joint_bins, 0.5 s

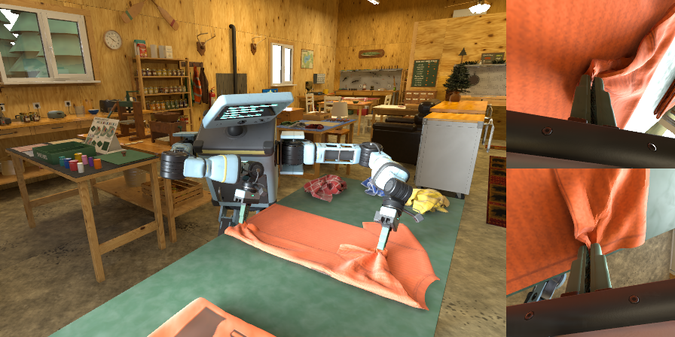R joints 129 -8 -98 116 81 -99 62, 332 56 829, 32 -17 -93, 81 -46 36, 3. L joints 123 98 -100 98 115 -48 48, 479 548 832, 55 -33 -77, 67 -38 64, 3. Torso joints 315. Base. Camera 1402 252 1374, -95 -13 -29, -14 99 -2

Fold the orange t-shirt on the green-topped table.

135 120 119 128 127 130 136 0 133 133 114 125 151 143 102 12 129 128 128 128
